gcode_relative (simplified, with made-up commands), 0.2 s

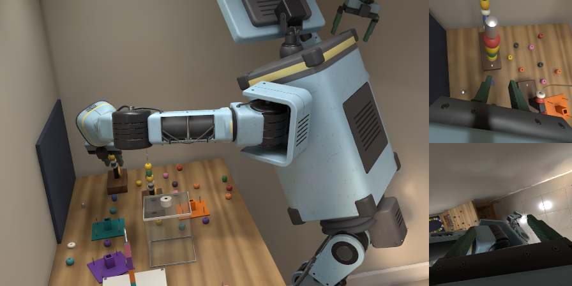R 31 -380 483, 35 0 -94, -77 -57 -28, 110. L 626 237 146, 18 -46 -87, -93 -37 0, 37. Base. Camera -442 1252 765, 51 -78 -37, -85 -52 -6

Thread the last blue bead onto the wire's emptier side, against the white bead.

T2 G91 G1 X10.4 Y6.8 Z-45.0 A0.0 B-0.2 C3.4 S36.7
